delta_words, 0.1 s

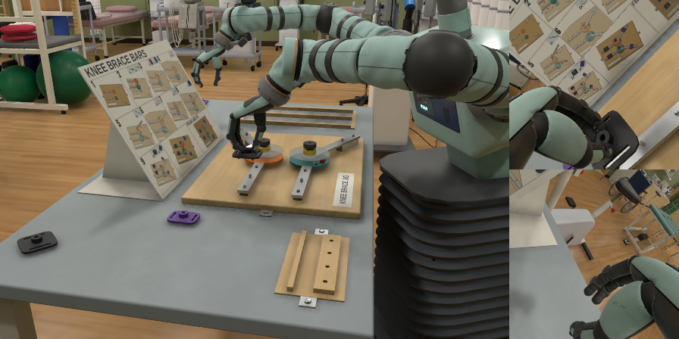R -142 311 1475, 1 100 0, -98 0 -21, 31, tips 13 18 104, 20 61 105, 5 61 105. L -16 328 939, 0 100 -1, 98 0 -20, 11, tips 12 -28 105, 20 -53 106, 5 -50 105. Base. Camera 432, 0 37 93, 100 1 0

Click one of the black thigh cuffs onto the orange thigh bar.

R right 0t500500500i500499500m500500501 L right 5 down 11 away 14 cw 1 close 10t500491497i500505499m500503498 B500500500
